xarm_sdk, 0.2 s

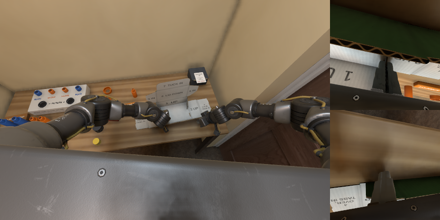R 468 -183 32, 19 31 -93, -59 79 14, 0. L 512 79 27, 56 17 -81, -30 95 0, 2. Base. Head 4 62. Camera 109 4 834, 47 3 -88, 7 -100 0
right.set_servo_cartesian([467.8, -183.3, 31.9, 171.2, 19.7, -146.2])
right.set_gripper_position(0)
left.set_servo_cartesian([512.4, 78.6, 27.2, -179.9, 35.9, -162.6])
left.set_gripper_position(16)
base.move(0.0, 0.0, 0.0)
head.move(4.1, 62.1)

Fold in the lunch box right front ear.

right.set_servo_cartesian([471.2, -183.1, 30.9, 171.2, 19.4, -146.3])
right.set_gripper_position(1)
left.set_servo_cartesian([514.2, 80.4, 16.2, -179.7, 34.8, -163.1])
left.set_gripper_position(0)
base.move(-0.1, 0.0, 0.0)
head.move(4.0, 62.1)
